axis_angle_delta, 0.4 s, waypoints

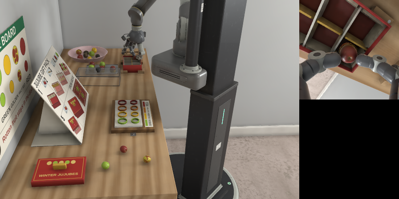R 545 -154 50, 5 -1 -100, 97 -25 5, 24, tips 0 -26 158, 30 102 174, 0 22 160, -30 95 176. Base. Camera -710 1179 738, 57 -67 -47, -75 -66 2

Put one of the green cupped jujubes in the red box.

position: 0.0 0.0 0.0; rotation: -0.70 -0.45 -0.56 0.1; gripper: 2.9; thumb: 0.0 -0.2 0.0; index: 0.0 1.8 -1.3; middle: 0.0 0.3 0.0; ring: 0.0 1.8 -0.9
base: 0.0 0.0 0.0
